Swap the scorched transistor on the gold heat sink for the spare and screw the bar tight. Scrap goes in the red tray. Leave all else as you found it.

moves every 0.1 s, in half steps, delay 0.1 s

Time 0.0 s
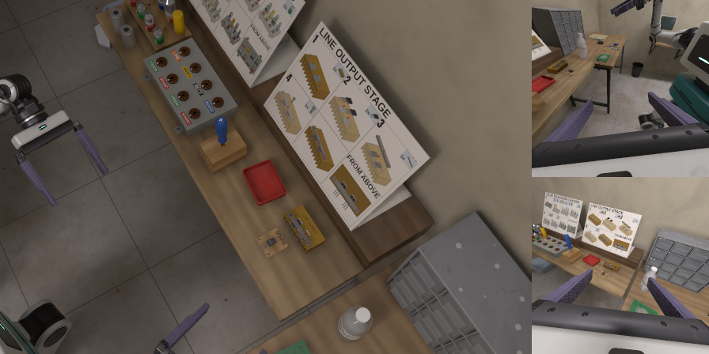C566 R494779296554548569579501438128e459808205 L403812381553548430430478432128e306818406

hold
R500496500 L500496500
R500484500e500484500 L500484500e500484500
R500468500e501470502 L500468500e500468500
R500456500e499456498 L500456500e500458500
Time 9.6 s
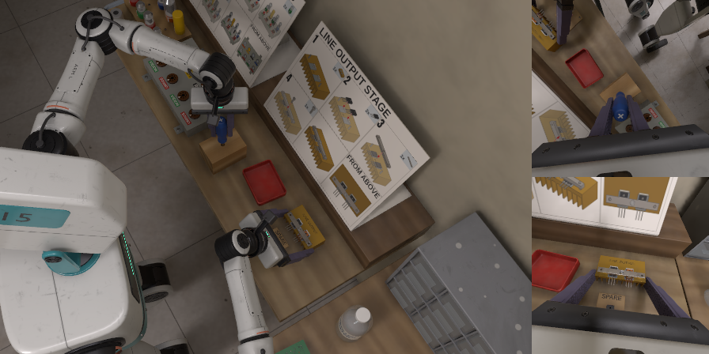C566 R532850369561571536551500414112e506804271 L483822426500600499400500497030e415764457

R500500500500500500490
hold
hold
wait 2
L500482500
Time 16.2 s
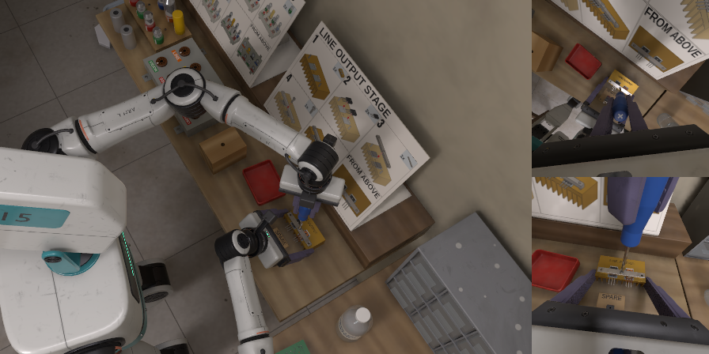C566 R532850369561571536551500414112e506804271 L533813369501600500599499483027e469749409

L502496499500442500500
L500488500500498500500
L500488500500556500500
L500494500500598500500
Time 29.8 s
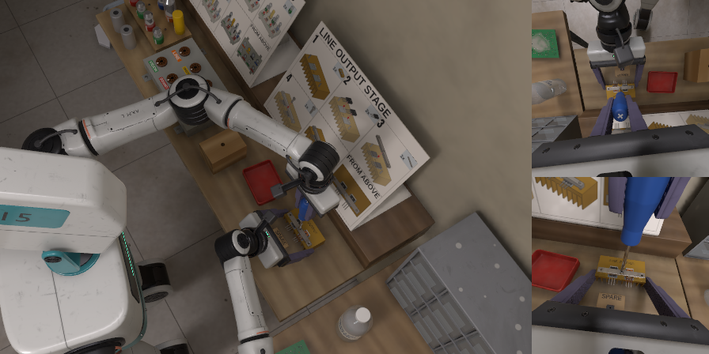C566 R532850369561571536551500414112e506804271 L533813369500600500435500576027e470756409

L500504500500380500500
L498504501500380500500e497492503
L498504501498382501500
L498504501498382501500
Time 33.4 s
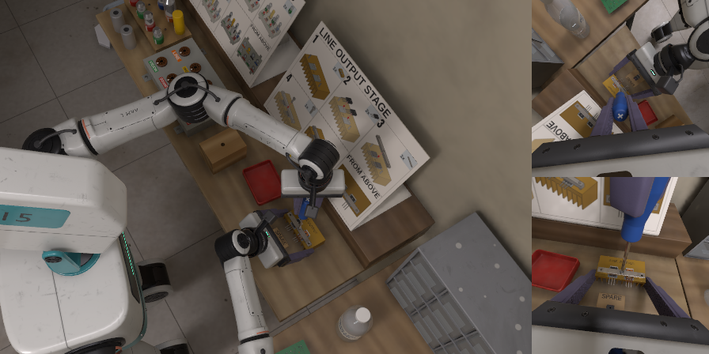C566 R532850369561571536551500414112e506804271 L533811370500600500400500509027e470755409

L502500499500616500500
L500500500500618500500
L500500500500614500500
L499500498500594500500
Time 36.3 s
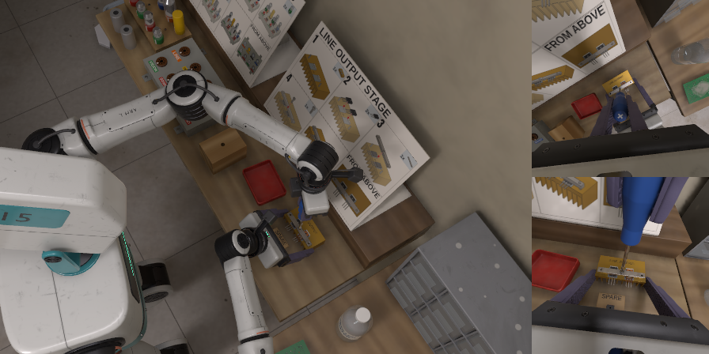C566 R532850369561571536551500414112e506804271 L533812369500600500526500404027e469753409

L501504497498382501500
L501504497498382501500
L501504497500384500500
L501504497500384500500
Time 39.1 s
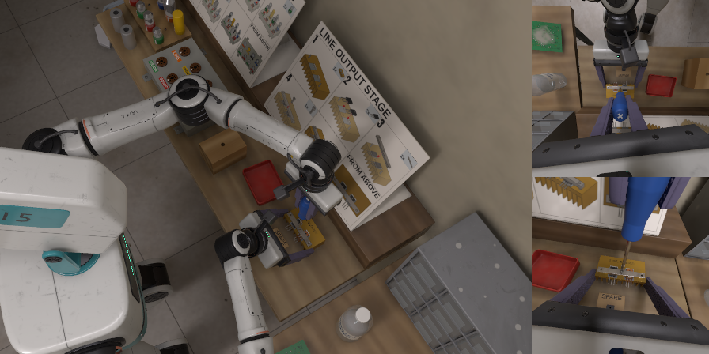C566 R532850369561571536551500414112e506804271 L533811369499600500445499583027e470756408

L500502500500570500500
L500508500500538500500
L500512500500506500500
L500508500500466500500
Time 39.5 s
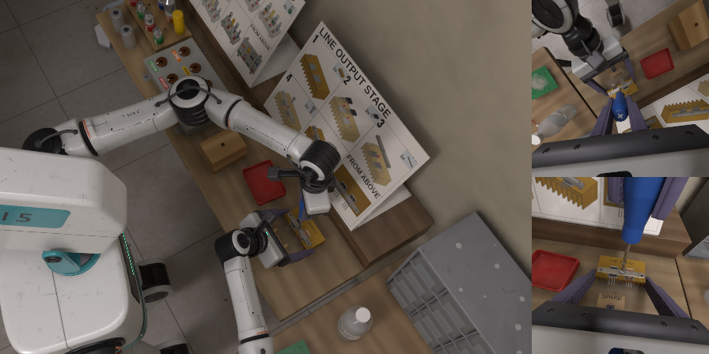C566 R532850369561571536551500414112e506804271 L533812369500600500485500599027e470756408

L500504500500432500500
L500504500500406500500
L500504500500388500500
L500504500500382500500
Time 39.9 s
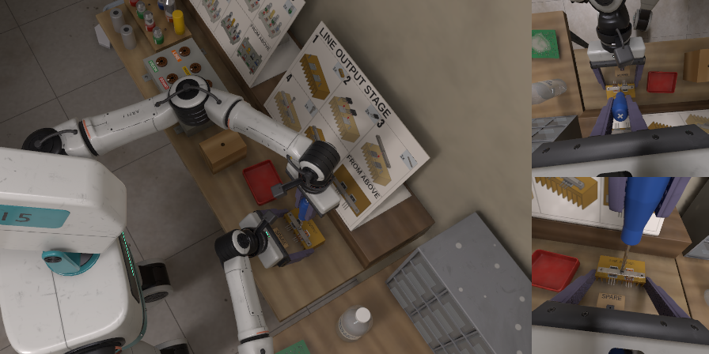C566 R532850369561571536551500414112e506804271 L533812369500600500435500576027e470756408

L498504501500382500500
L498504501500382500500
L498504501500380500500
L500504500500380500500e498490501
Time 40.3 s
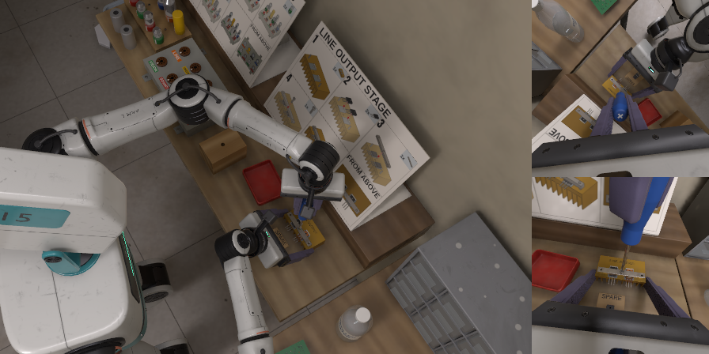C566 R532850369561571536551500414112e506804271 L533812369500600500400500497027e470756409

L500504500500382500500
L500504500498382501500
L497504499500380500500
L499504498500380500500
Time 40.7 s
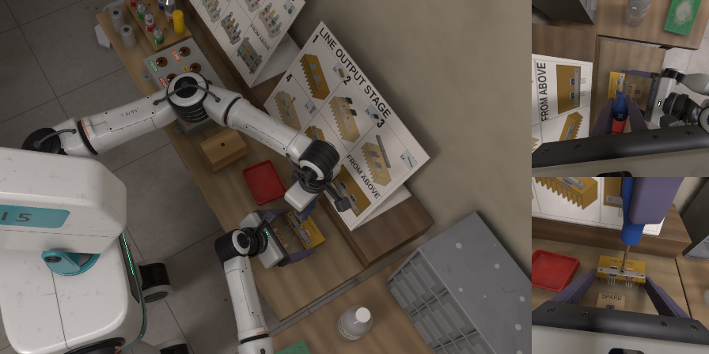C566 R532850369561571536551500414112e506804271 L533812369500600500440500420027e470754409

L499504498498382501500
L500504500498382501500
L499504498498382501500
L499504498500380500500
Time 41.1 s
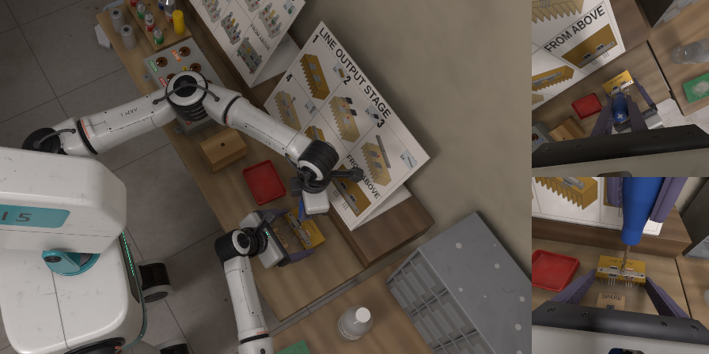C566 R532850369561571536551500414112e506804271 L533812369500600500526500403027e469753409

L499504498500380500500
L500504500498382501500
L502504499498382501500
L502504499498382501500
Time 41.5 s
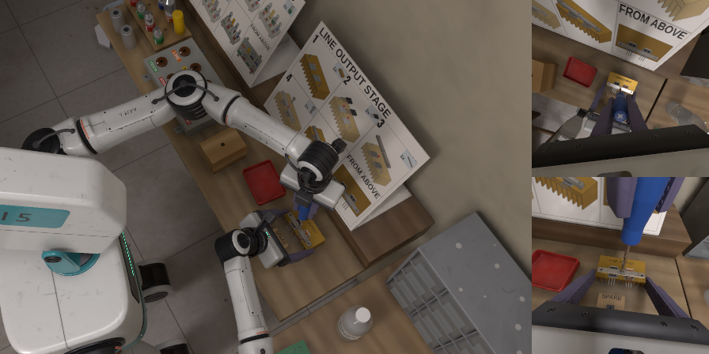C566 R532850369561571536551500414112e506804271 L533812369500600500592500460027e469752409

L501504497500390500500
L499504498500430500500
hold
hold
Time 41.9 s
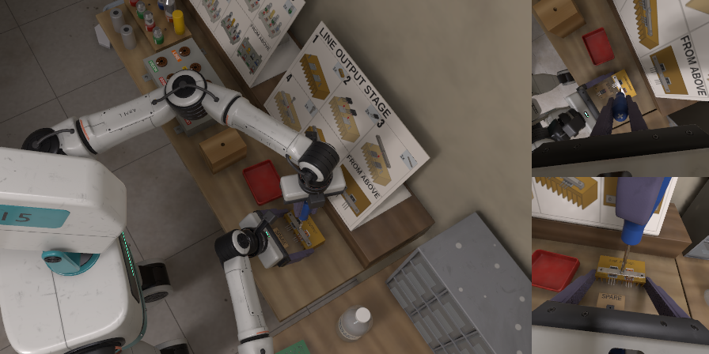C566 R532850369561571536551500414112e506804271 L533812369500600501597500522027e469751408

hold
L500496500500506500500
L500488500500522500500
L500488500500560500500
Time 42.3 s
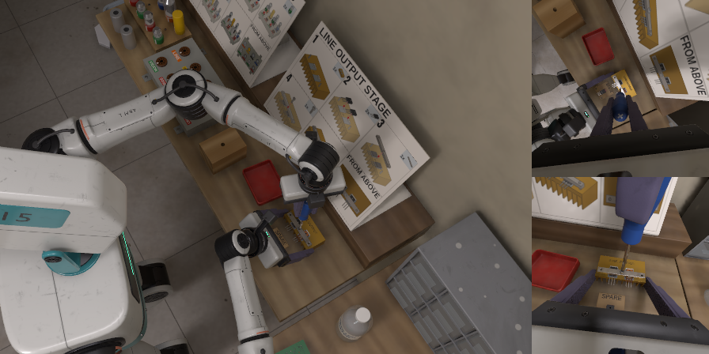C566 R532850369561571536551500414112e506804271 L533812369500600501598500518027e469751408

L499494498500596500500
L499500498500614500500
L500500500500618500500
L498500501500616500500
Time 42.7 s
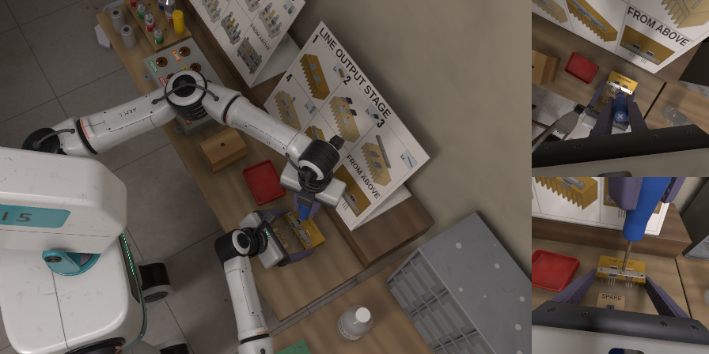C566 R532850369561571536551500414112e506804271 L533810369500600500585500448027e469751408

L498500501500616500500
L501500502500618500500
L501500502500618500500
L500500500500616500500
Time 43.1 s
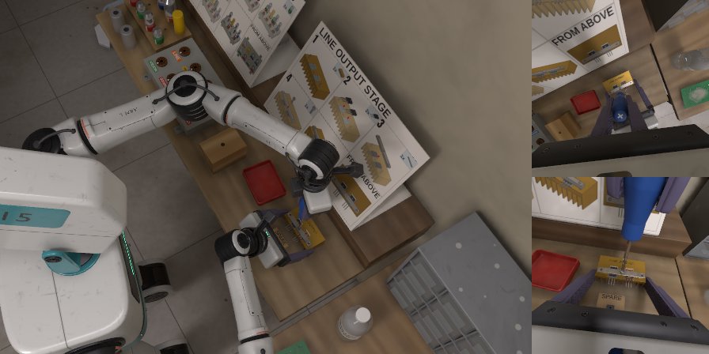C566 R532850369561571536551500414112e506804271 L533810369500600500513500401027e469753409

L500500500500616500500
L500500500500618500500
L500500500500618500500
L500500500500616500500
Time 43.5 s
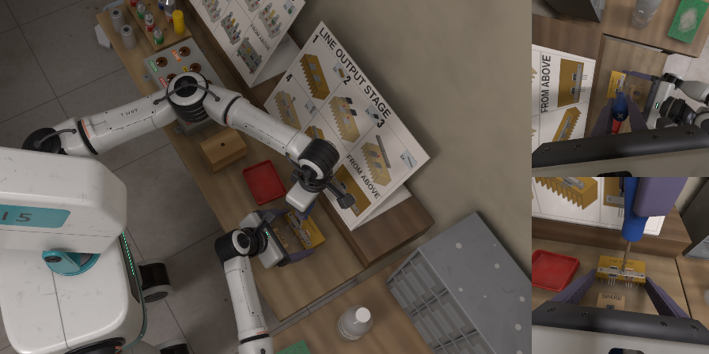C566 R532850369561571536551500414112e506804271 L533811369500600500430500428027e470754409

L501500502500616500500
L501500502500618500500
L500500500501618502500
L500500500501618502500
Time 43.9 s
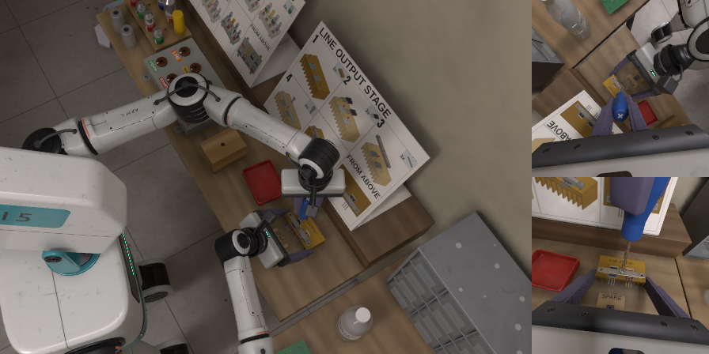C566 R532850369561571536551500414112e506804271 L533811370500600500400500509027e470755409

L502500499500618500500
L502500499500616500500
L500500500500612500500
L499500498500594500500
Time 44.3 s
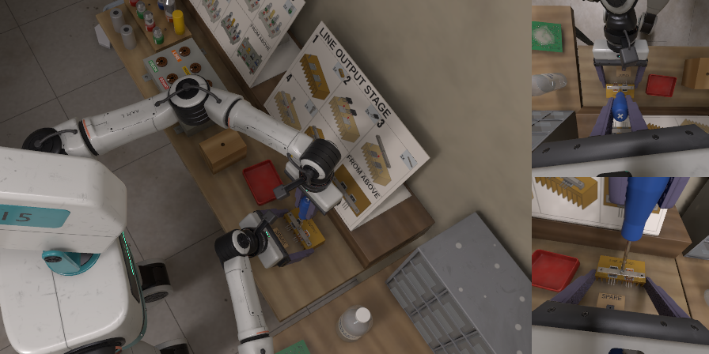C566 R532850369561571536551500414112e506804271 L533811369499600500445500583027e470756408

L500500500500570500500
L500506500500540500500
L500512500500508500500
L500510500502466499500
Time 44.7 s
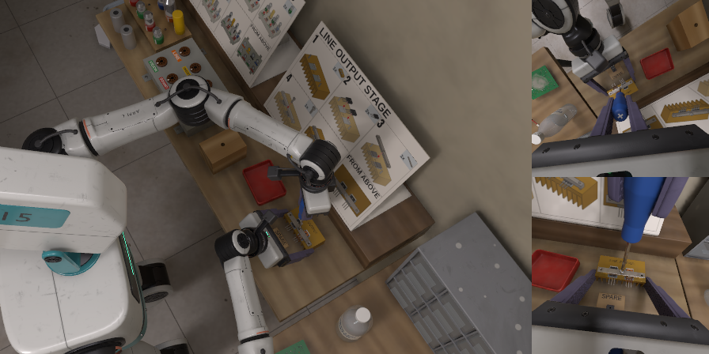C566 R532850369561571536551500414112e506804271 L533812369500600500485500599027e470756408

L500504500500430500500
L500502500500406500500
L500502500500390500500
L498502501500382500500
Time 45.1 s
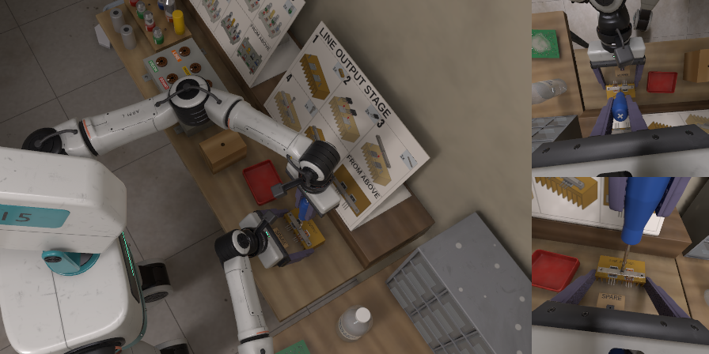C566 R532850369561571536551500414112e506804271 L533812369500600500435500576027e470757408

L498502501500382500500
L498502501500382500500
L500502500500382500500
L500502500498382501500
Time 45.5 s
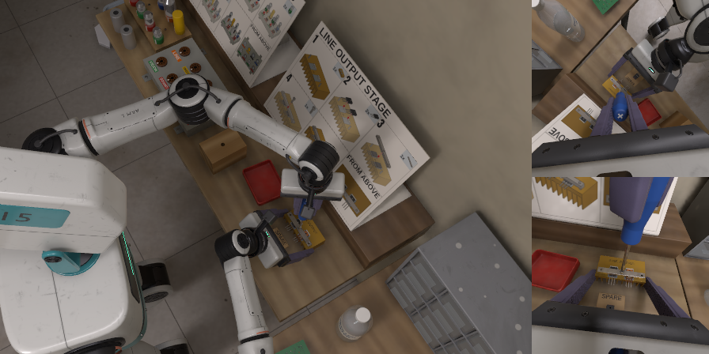C566 R532850369561571536551500414112e506804271 L533812369500600500400500496027e470756409

L498504501498382501500e499492503
L497504499500384500500
L499502498500384500500
L500502500498382501500
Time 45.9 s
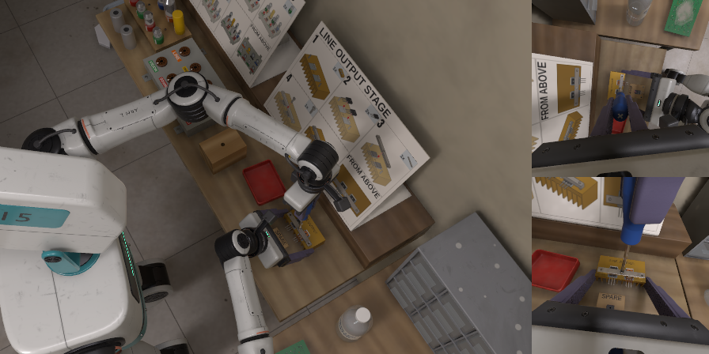C566 R532850369561571536551500414112e506804271 L533812369501600500441501419027e470754409

L500504500498382501500
L499504498498382501500
L499504498500384500500
L501504497500384500500
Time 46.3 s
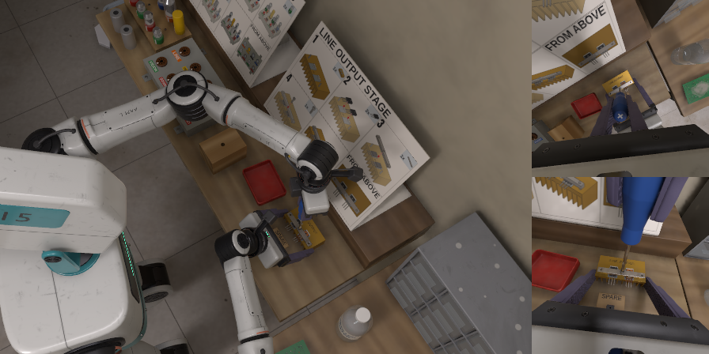C566 R532850369561571536551500414112e506804271 L533812369501600500527500404027e469754409

L502504499498382501500
L500502500498382501500
L500502500498382501500
L502502499500382500500
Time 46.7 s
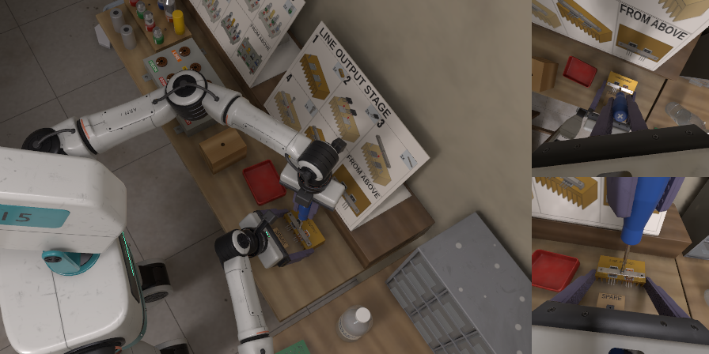C566 R532850369561571536551500414112e506804271 L533812369501600500592500461027e469752409

L502502499500392500500
L500502500500434500500
L500502500500476500500
hold
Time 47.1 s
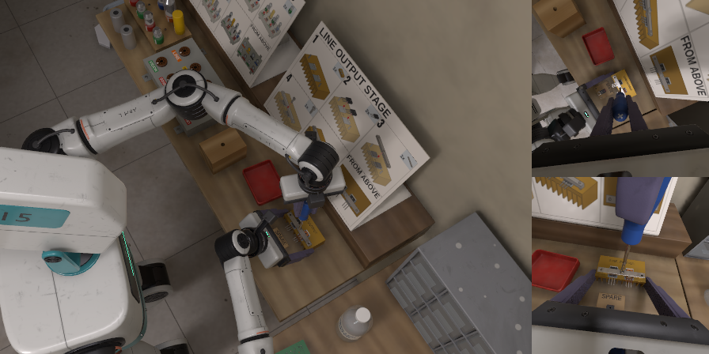C566 R532850369561571536551500414112e506804271 L533812369500600501597499523027e469751409

hold
R500500500500500500512 L500488500500506500500
L499472503500510500500
L496462517500510500500
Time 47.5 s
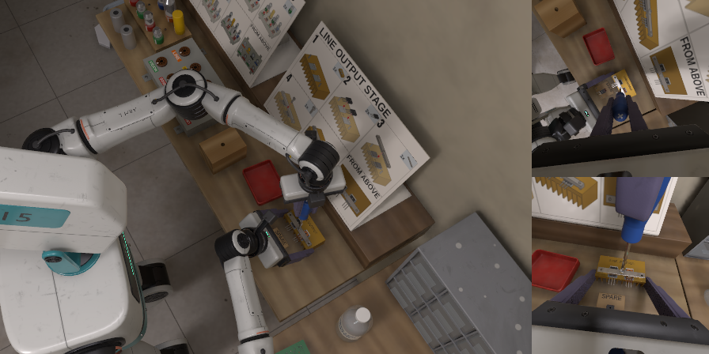C566 R532850369561571536551500414112e506804271 L533810369500600500598500521027e469751408

L490462536500508500500
L486468557
L480476574
L479480583
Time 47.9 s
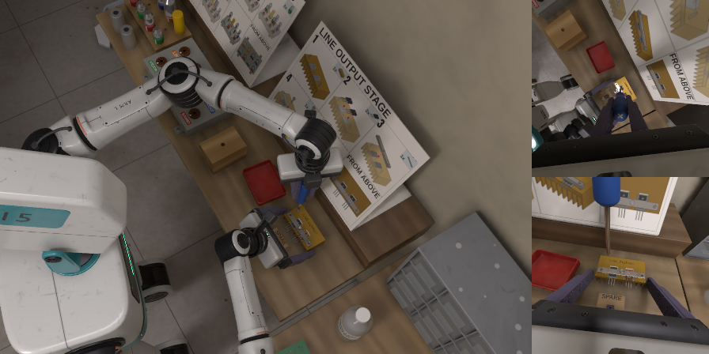C566 R532850369561571536551500414124e506804271 L530803379501600500599499516027e466747413

R500500500498500501500 L479480583
R503494501496500506500 L479480579
R506488504492500514500 L480482574
R510482505486500520500 L485486560
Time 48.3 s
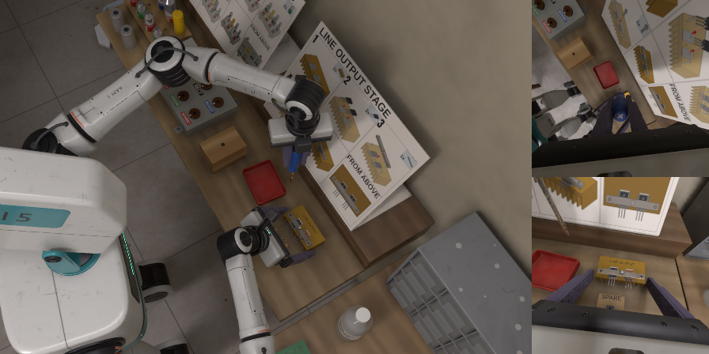C566 R533849369558573535551500414124e506803271 L526799397501600500599499516027e459746425

R511478506485500523500 L490490540
R507478506487500522500 L495496519
R505484502490500519500
R503492501 L500500500
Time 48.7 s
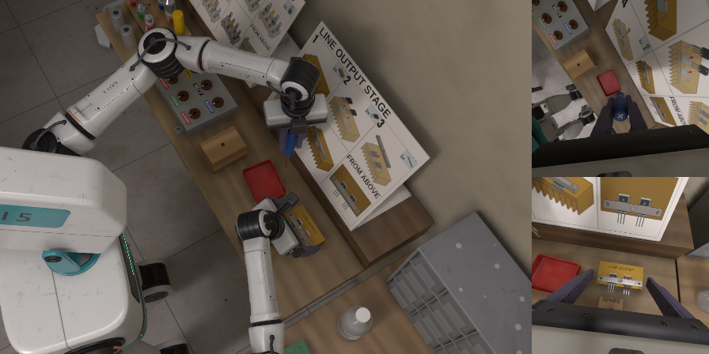C566 R535845371545585527551500414124e508797277 L524797404500600500599500516027e455746430

hold
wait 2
R500500500500500500475
hold
hold
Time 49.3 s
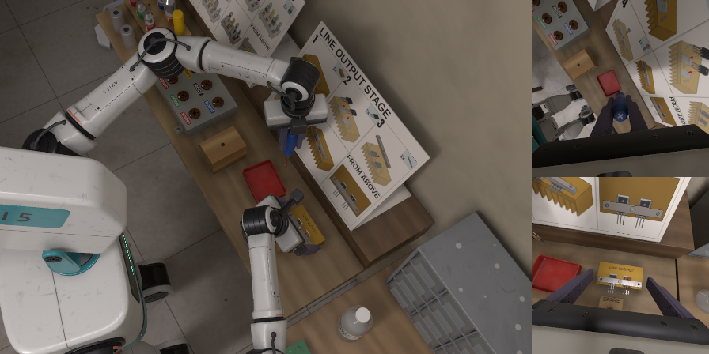C566 R535844371543587526551500414124e508795279 L524797404500600500599500516027e455746430

hold
hold
hold
R500496500
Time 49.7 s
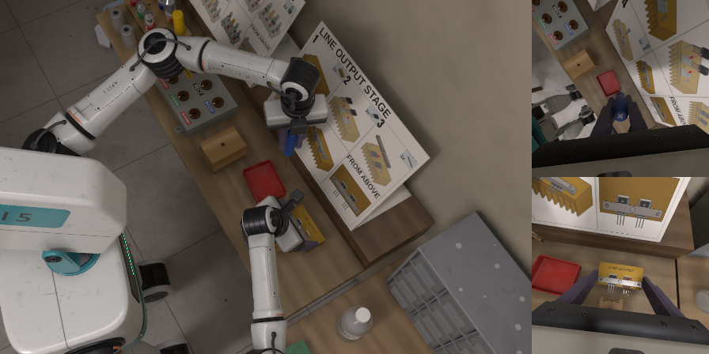C566 R535844371543586526551500414102e508795279 L524797404500600500599500516027e455746430

R500490500500500500496
R500484500
R500484500
R500488500
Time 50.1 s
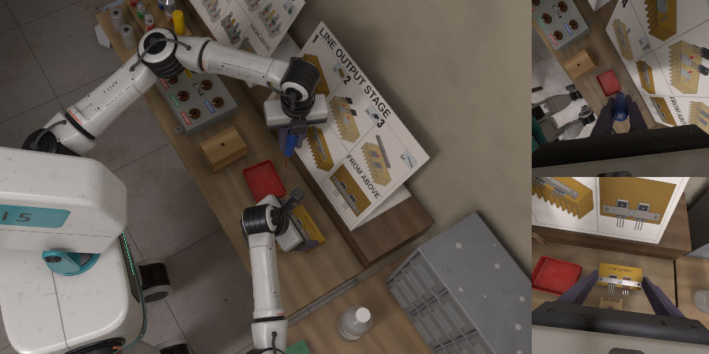C566 R535842371543586526551500414102e509794279 L524797404500600500599500516027e455746430

hold
hold
hold
R511500506
R522500513
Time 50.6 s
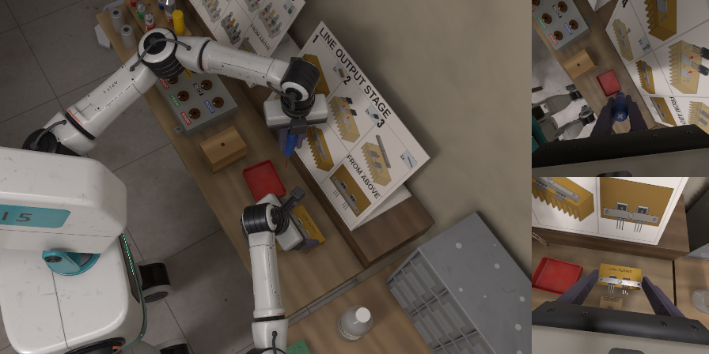C566 R535841371543587526551500414102e509794279 L524797404500600500599500516027e455746430

R528502517
R528504517
R518510512
R508516505
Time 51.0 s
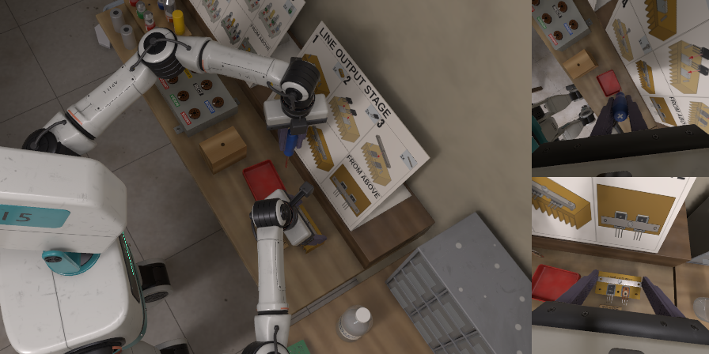C566 R540841374543587525551500414102e509793282 L524797404500600501599500516027e455746430

R503518501
R502516499
hold
R500502500
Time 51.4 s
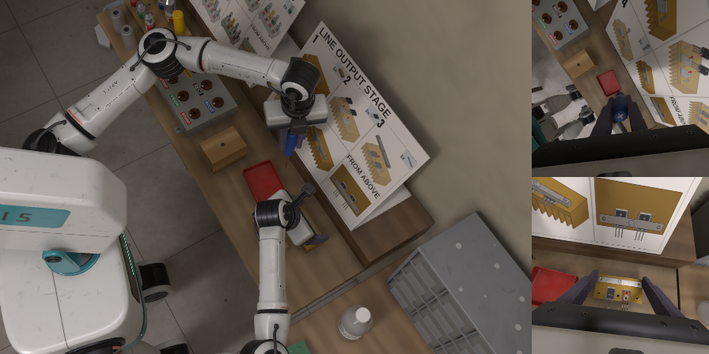C566 R542845375543587526551500414102e508794283 L524797404500600500599500516027e455746430

hold
hold
hold
R500500500500500500513
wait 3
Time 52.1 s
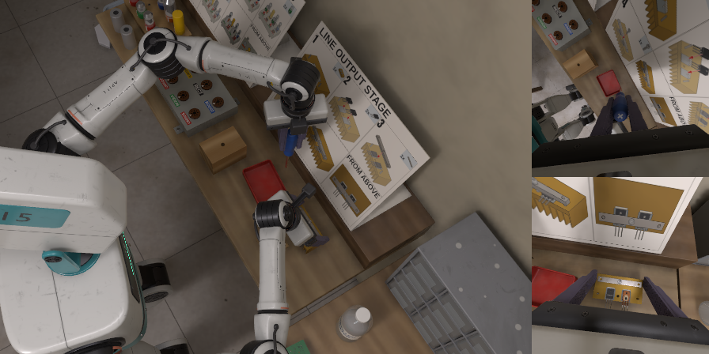C566 R542845375543587526551500414115e508794283 L524797404500600500599500516027e455746430

R498498501
R496486500
R494474496
R493470494
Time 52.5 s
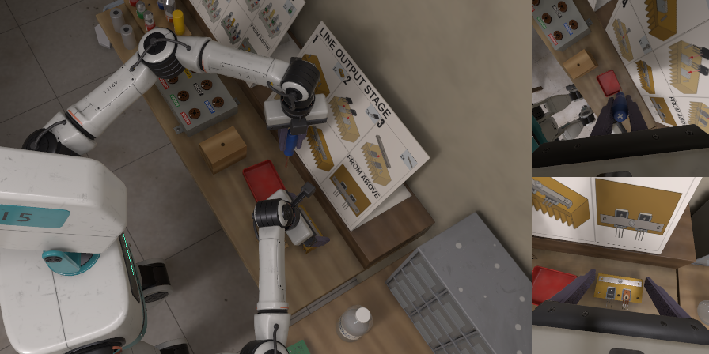C566 R541843375543586526551500414115e508794283 L524797404500600500599500516027e455746430

R493474494
R495486498
hold
hold
